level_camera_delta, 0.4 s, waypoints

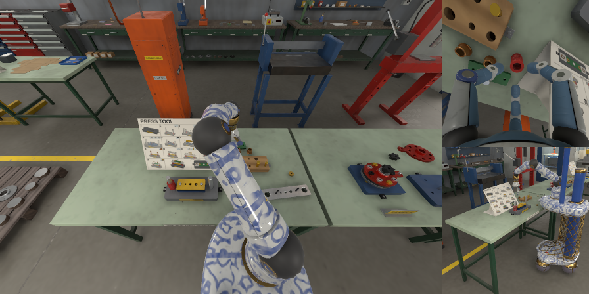R 49 638 540, 1 100 -1, -100 1 3, 46, tips 0 -31 146, 27 15 146, -27 16 146. Base. Head 0 50. Camera 1604, 0 76 65, 100 0 0

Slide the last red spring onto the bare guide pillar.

R496524511502502501501t500500500i500500500m500500500 E499500
